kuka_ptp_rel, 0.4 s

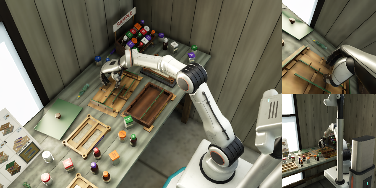R joints 15 37 81 19 33 -49, 798 -129 53, 1 0 -100, 100 10 1, 45, tips 21 33 177, 34 99 178, 9 99 178, -14 57 94, -31 55 84. Torso joints 447. Base. Camera 60 653 1288, 35 -52 -78, -83 -55 -1

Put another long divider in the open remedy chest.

PTP_REL {A1 0.08, A2 0.95, A3 1.73, A4 4.49, A5 -3.37, A6 -3.13}
GRIP(45.2)
